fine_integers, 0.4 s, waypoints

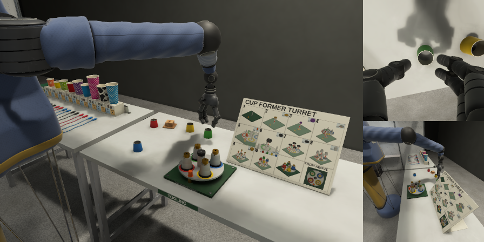R 959 -288 96, -1 0 -100, 31 95 0, 49, tips 0 -36 176, 15 35 178, -15 35 178. Base. Camera -247 -944 710, 75 53 -40, 57 -82 -2
95948,-28848,9614,-4994,-30940,13,4901,0,-3624,17622,1517,3529,17754,-1517,3525,17806,0,0,0

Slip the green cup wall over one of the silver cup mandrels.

96018,-28510,4474,-4719,-31027,-59,4929,0,-3633,17619,1517,3521,17761,-1517,3595,17794,2,2,1
